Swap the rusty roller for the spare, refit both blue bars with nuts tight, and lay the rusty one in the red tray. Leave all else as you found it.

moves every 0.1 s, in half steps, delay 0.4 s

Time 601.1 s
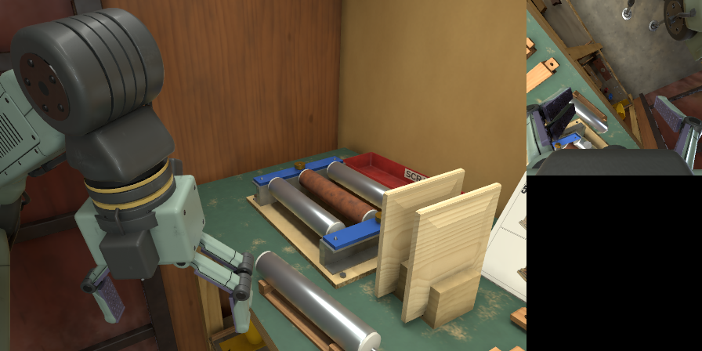C524 R472567319506599511401505509120e401550354

hold
R500496500
R500486500e500486500
R500474500e500472500
R500462500e500462500
R500454500e501458499
R500450500e503454497
R500456500e501456499
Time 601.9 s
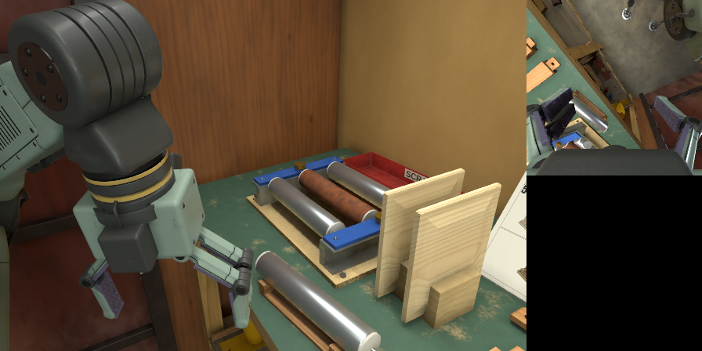C524 R472565319506599511401505509120e401549354

R500458500e500458500
R500458500e500458500
R500458500e500456500
R500458500e500456500
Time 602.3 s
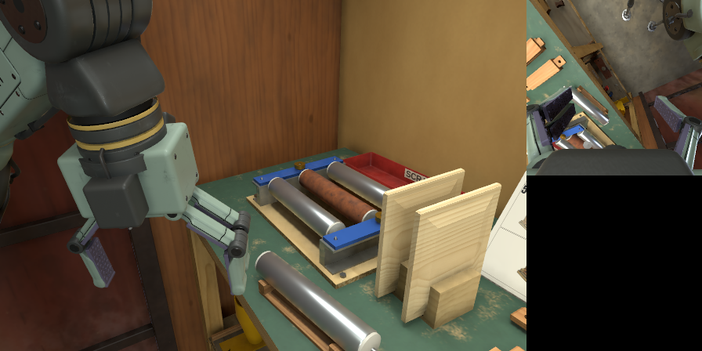C524 R472554319506599511401505509120e402540353

R500454500e500456500
R500456500e500456500
R500458500e500458500
R500460500e500460500
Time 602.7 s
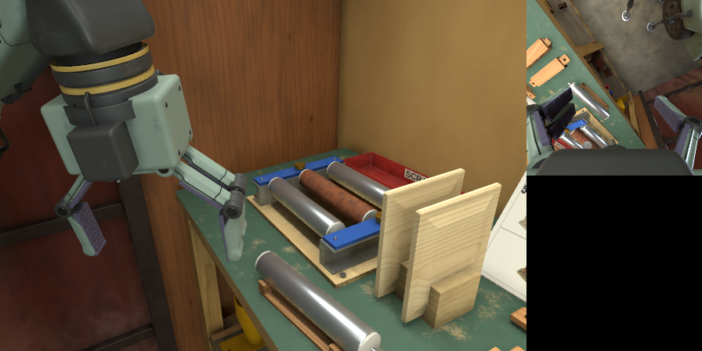C524 R472545319506599511401505509120e402531353

R500464500e500462500
R500470500e499464501
R500480500e497472503
hold
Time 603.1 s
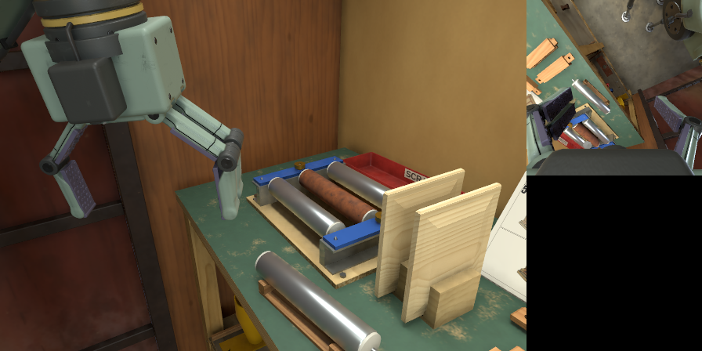C524 R472535319506599511401505509120e402521353

hold
hold
hold
hold
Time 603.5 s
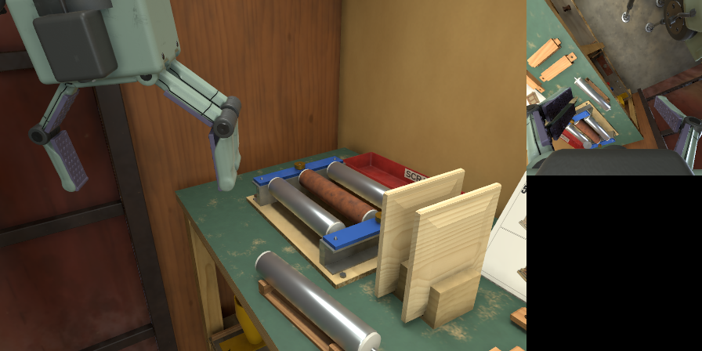C524 R472530318506599511401505509120e401513354

B501501499
B509503492
B521506481
B534510470
B544514461
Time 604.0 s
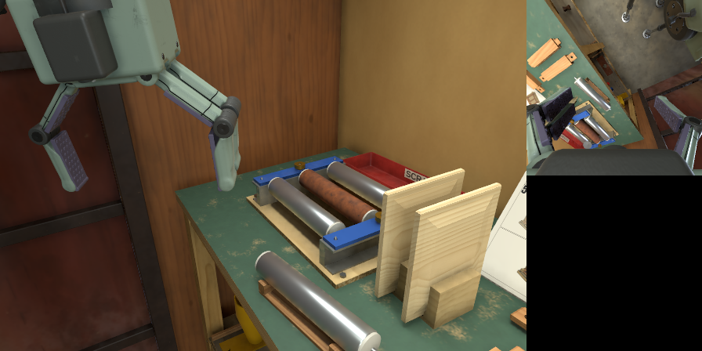C524 R472530319506599511401505509120e401513354

B552516454
B557517450
B560517448
B557517449
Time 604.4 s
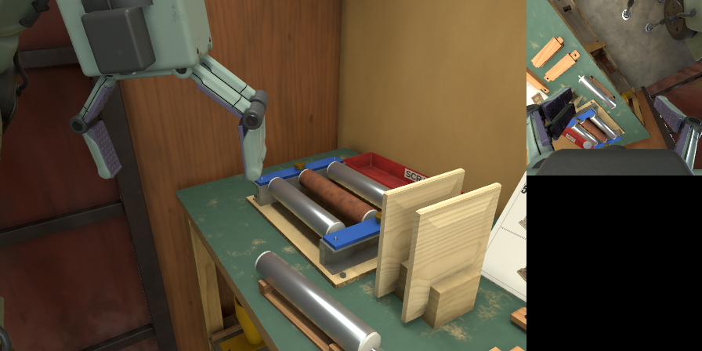C524 R477530323507599511401505514120e409513362

B552515453
B544513460
B534511469
B523507480
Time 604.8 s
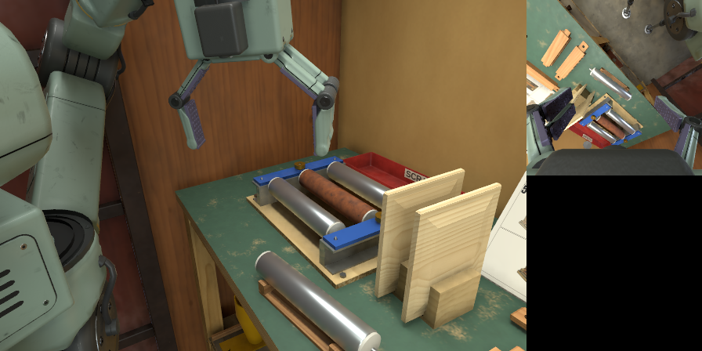C524 R496530338508599509405505531120e431513385

B509503492
hold
hold
hold
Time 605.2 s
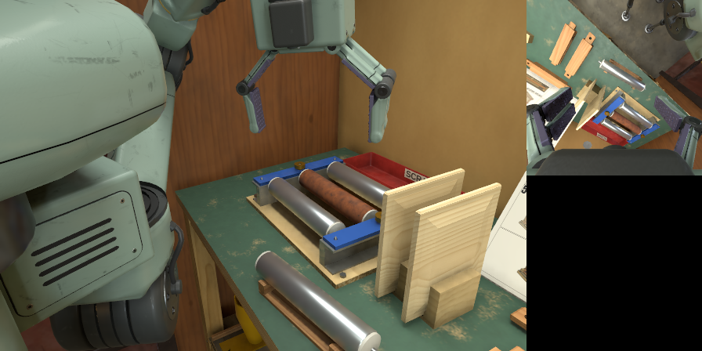C524 R510530345509599508409505541120e453513400

hold
hold
hold
R508510514501504499460
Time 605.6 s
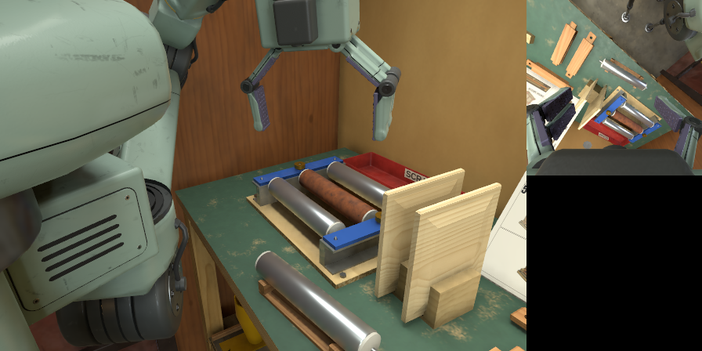C524 R510530345509599508409505542120e456513402

R519524529504514496460
R529534544514542489460e509544530
R537538553526568484460e494548531
R537538553534582484460e459534520
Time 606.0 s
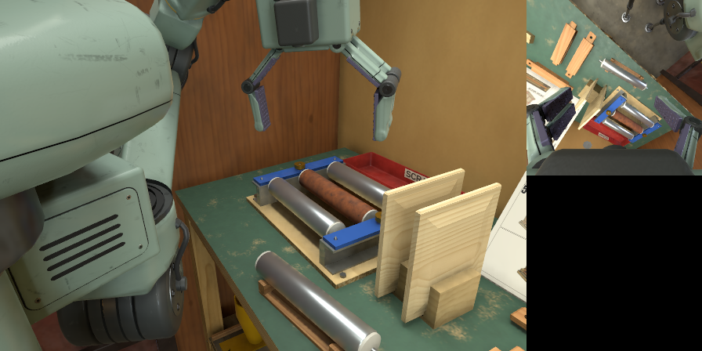C524 R510530345509599508409505542120e456513402

R533536552541588488460e439524511
R530534549545592492460e442526509
R533534549548592498500e454534513
R533534549549590505500e460532510
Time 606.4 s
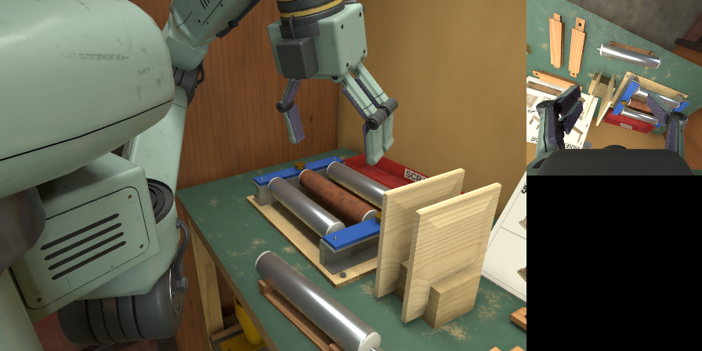C524 R517537354520597514426505567102e456522408

R533536549549588511500e471538514
R531536550549588517500e476538512
R531536550548588521500e490544515
R530538549548588526500e487530510
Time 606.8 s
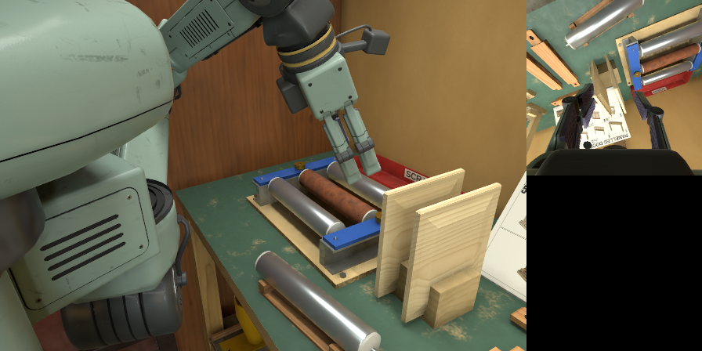C524 R524545365538589525485480597065e445528411

R532540547545588529500e491526508
R530538549540588533500
R530540549537588536500
R530540546532588539500e514510506
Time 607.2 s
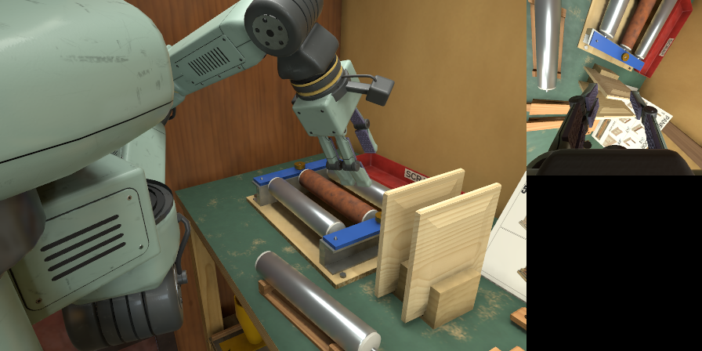C524 R532554377545585528556449565053e440537414

R527540543527588540500e516498502
R525538543520590541500e534508506
R527542543513590543500e538494502
R526542542506592541500e544490499
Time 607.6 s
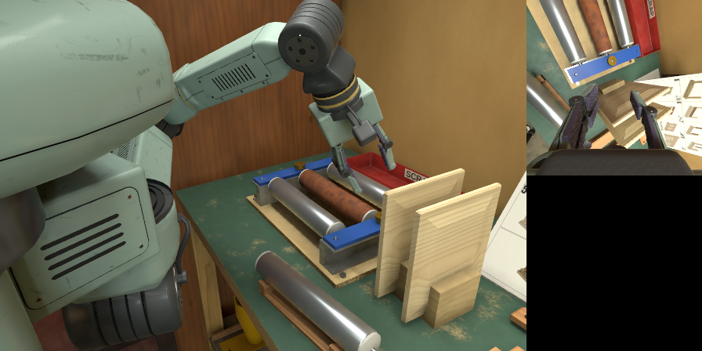C524 R538563388540588524591459498053e442544416

R525542540501590541500e550484497
R525548540494580537500e557494498
R525552540491568531500
R516546529494540517500
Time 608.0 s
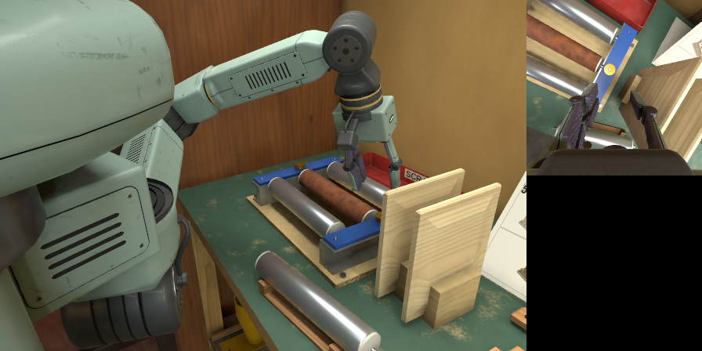C524 R544572398523596513575491434053e448543417

R508534514498516507500
R503516506
hold
R500500500
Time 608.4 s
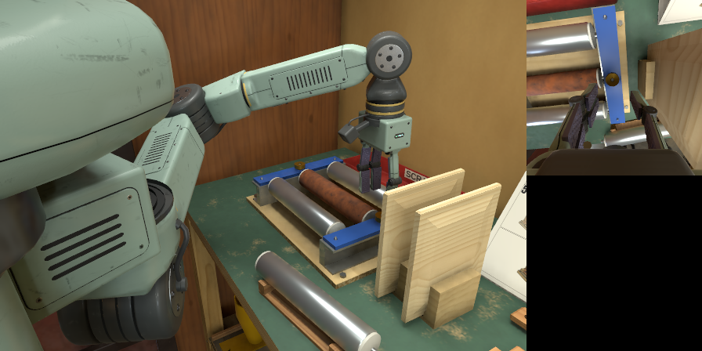C524 R549583406501600500530500405053e461544417

hold
R500502500500500500485
R506510500500502500500
R511522500
R511526500
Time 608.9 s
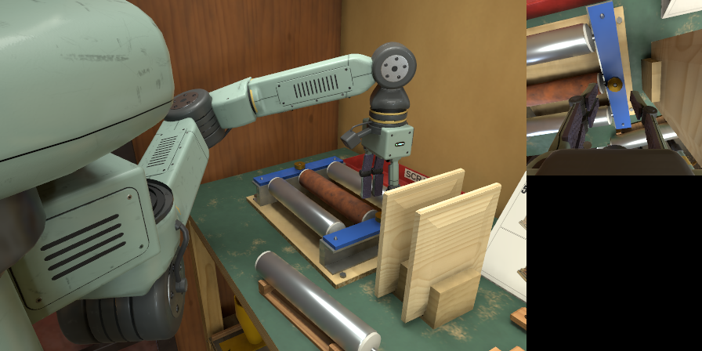C524 R550586407500600500526500404053e463546418

R506526500
R503522500
R500520500
hold
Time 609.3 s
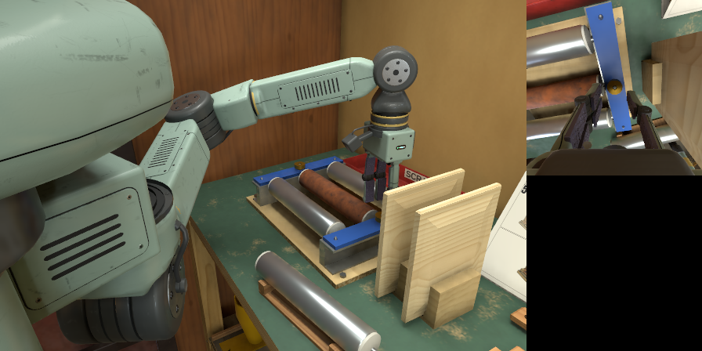C524 R551587407500600500525500403042e464547418

hold
R500500500
hold
R500500500500502500462
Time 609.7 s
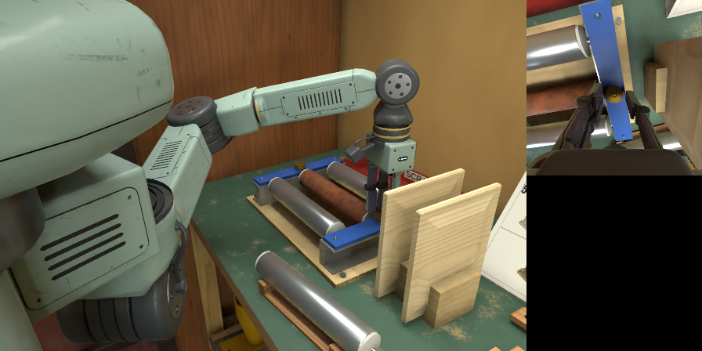C524 R552593407500600500525500403038e464550418

hold
hold
hold
hold
hold
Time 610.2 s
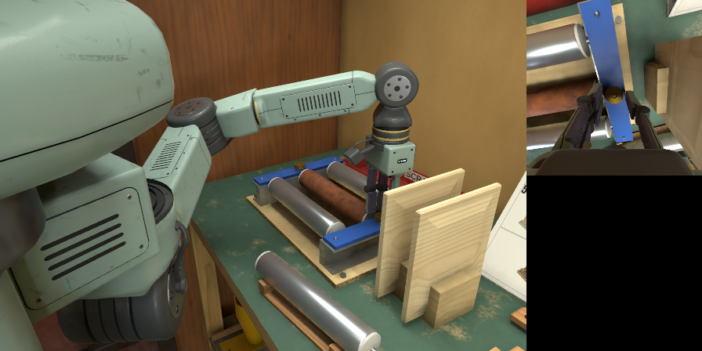C524 R552594407500600500525500403038e464550418

hold
hold
R500500500500492500500
R500500500500450500500
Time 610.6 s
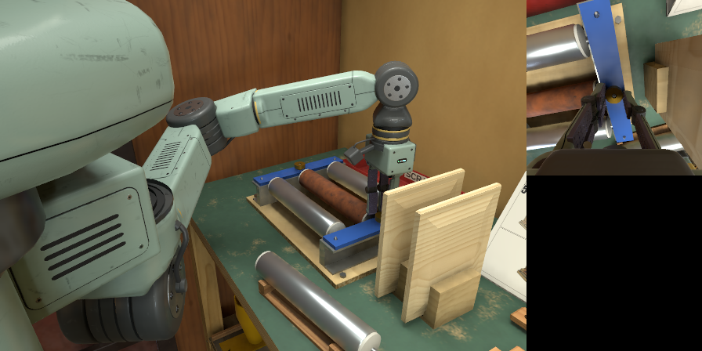C524 R552594407500600500525500403029e464550418

R500500500500404500500
R500500500500388500500
R500500500500382500500
R500500500500380500500
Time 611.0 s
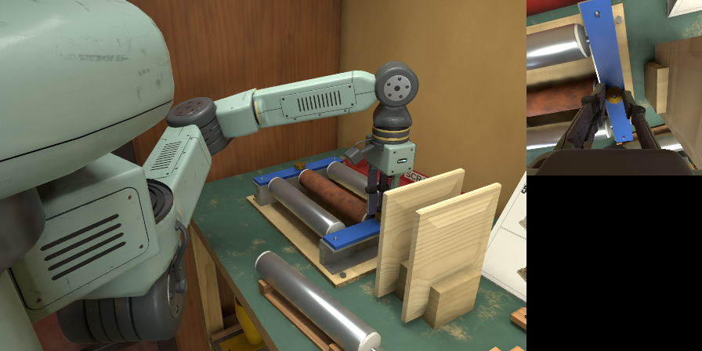C524 R552594407500600500527500404028e464550418

R500500500500380500500
R500500500500384500500
R499500501500384500500
R499500501500382500500
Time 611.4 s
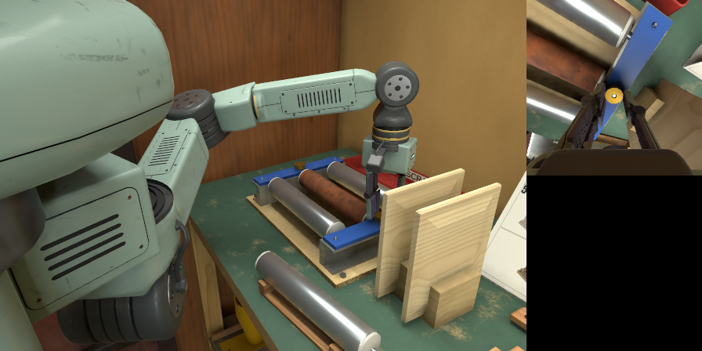C524 R552594407500600500587500451028e463546417

R499500501500382500500
R500500500500382500500e499494499
R500500500500382500500
R500500500500380500500e500508503
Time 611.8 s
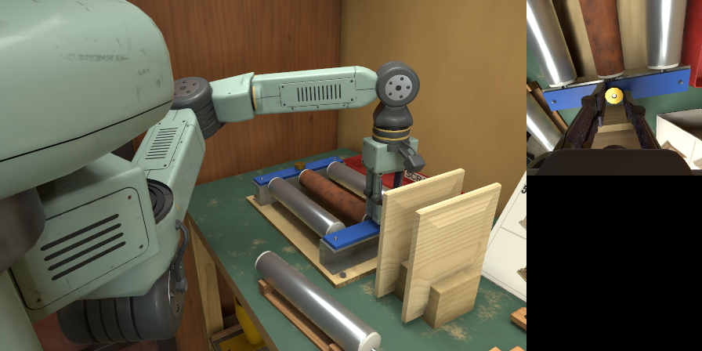C524 R552594407500600500592500538028e462540416

R497500500500384500500
R499500499500382500500e501506501
R499500499500382500500e501506501
R499500499500380500500
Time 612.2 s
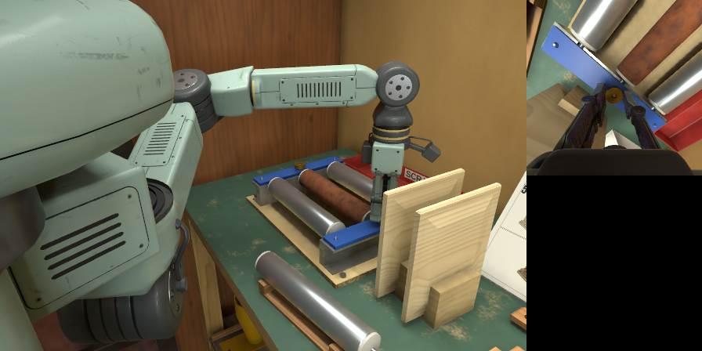C524 R552593407500600500538500592028e462536414

R499500499499384501500e501502501
R499500499499382501500
R499500499500382500500e503508503
R499500499500382500500e500508503
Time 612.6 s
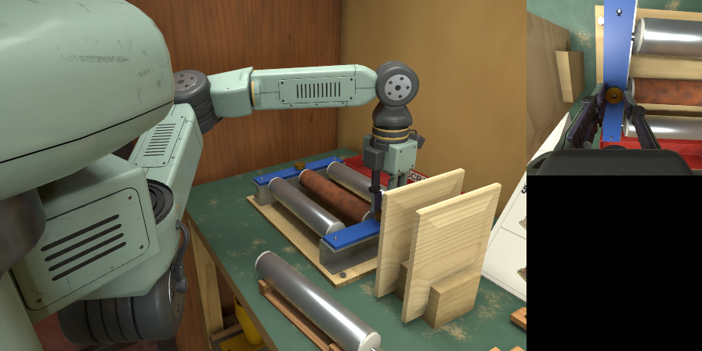C524 R552593408500600500442500581028e462537415

R500500500500382500500e501496499
R500500500500382500500e500502500
R501500499500390500500
R501500499500434500500
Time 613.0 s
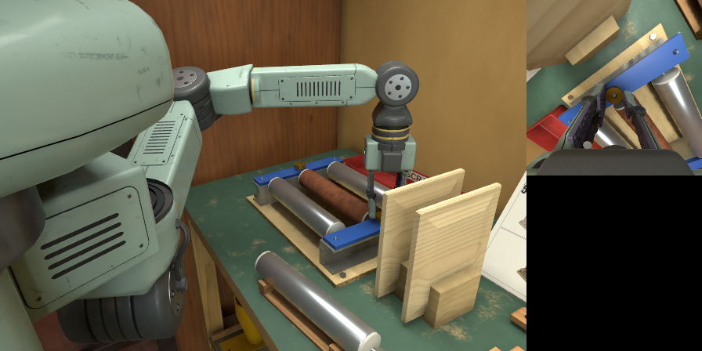C524 R552593408500600500402500517028e462537415

R500500500500476500500
hold
hold
R500500500500500500510
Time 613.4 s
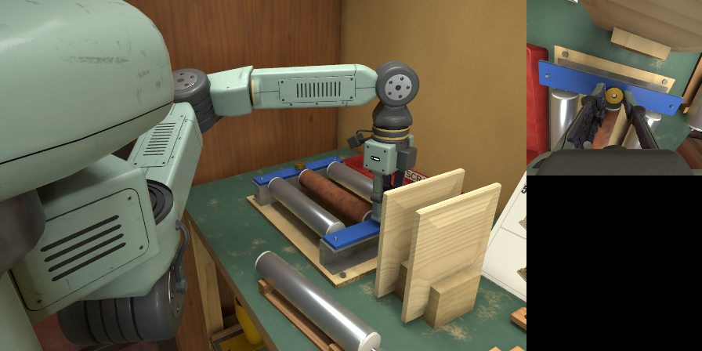C524 R552593407500600500425500434028e462536414

R501500499500500500508
hold
R500500500
R499500501500510500500
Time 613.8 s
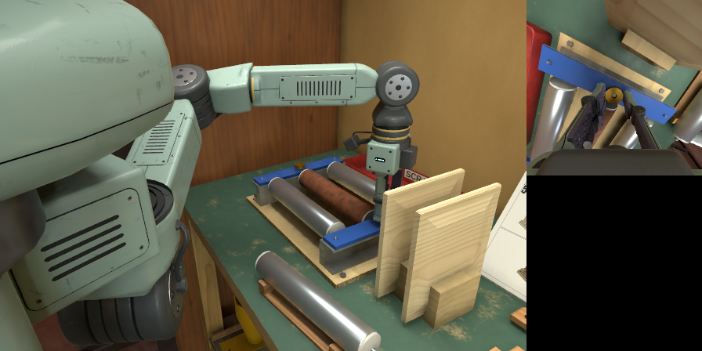C524 R552593407500600500439500420028e462535414

R499500501500550500500
R500498500500594500500e503532511
R501498499500614500500
R500500500500616500500
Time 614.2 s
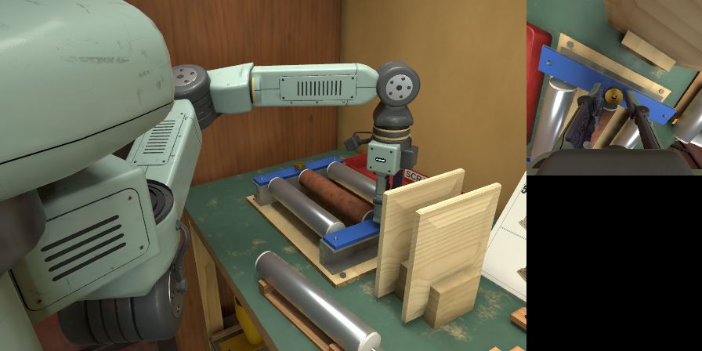C524 R552593407500600500440500420036e462535414

R500502500500620500500
R500500500500620500500
R500500500500618500500
R500500500500614500500
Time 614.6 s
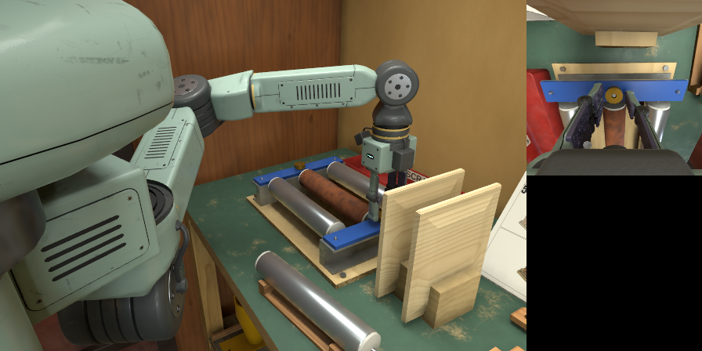C524 R552593407500600500405500467036e462540416

R500502500501618501500e506512503
R501500501501618501500e500498500
R500500500500618500500
R500500500500616500500e499506501
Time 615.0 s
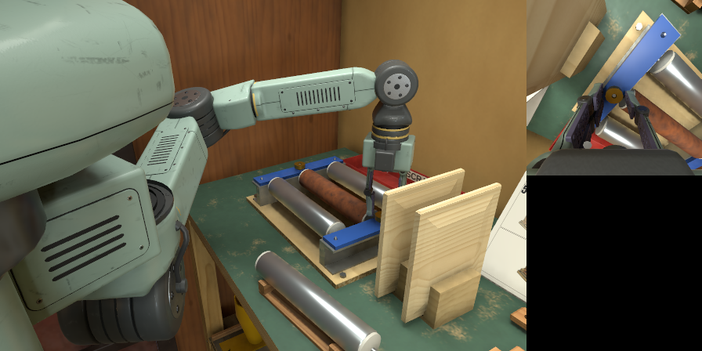C524 R552593407500600500416500554036e463546417

R500500500500616500500e496492498
R500500500500618500500
R500500500500620500500
R500500500500618500500e499492499
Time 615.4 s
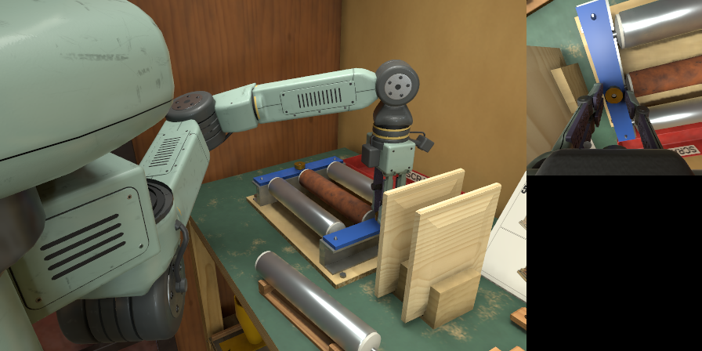C524 R552593407500600500479500598036e464548418

R500500500500618500500
R499500499500616500500
R501502499500616500500e500502500
R501500501500618500500e499484496
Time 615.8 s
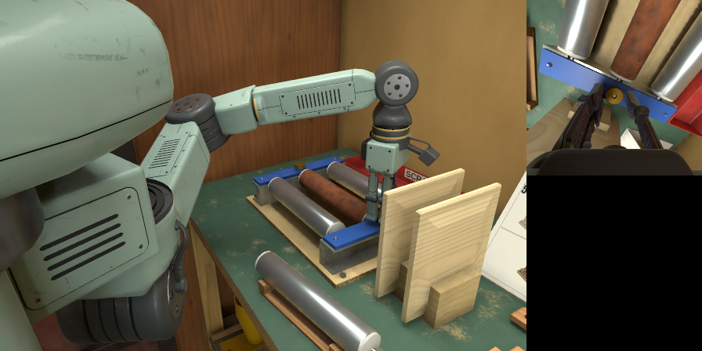C524 R552593407500600500571500570036e464549418

R500498500500620500500
R500500500500618500500
R500502500500618500500e499492499
R500502500500612500500
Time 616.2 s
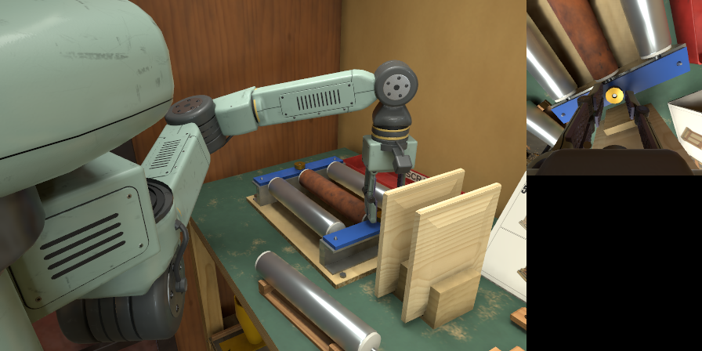C524 R552593407500600500599500489036e463548418

R499500499501568501500
R500500500500522500500
hold
R500500500
